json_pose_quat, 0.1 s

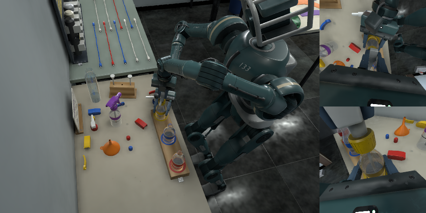R 406 -85 76, 47 80 -39, 86 -50 1, 56. L 396 -101 187, 1 -2 -100, -89 46 -1, 20. Base. Camera 660 657 1087, -20 -60 -78, -96 27 4
{"right": {"position": [0.406, -0.085, 0.076], "rotation": [0.274, -0.721, -0.416, -0.481], "gripper": 0.056}, "left": {"position": [0.396, -0.101, 0.187], "rotation": [0.001, 0.520, -0.854, 0.008], "gripper": 0.020}, "base": [0.000, 0.000, 0.000]}

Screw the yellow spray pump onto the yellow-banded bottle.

{"right": {"position": [0.406, -0.086, 0.076], "rotation": [0.271, -0.723, -0.413, -0.482], "gripper": 0.050}, "left": {"position": [0.395, -0.100, 0.187], "rotation": [0.003, 0.520, -0.854, 0.005], "gripper": 0.000}}
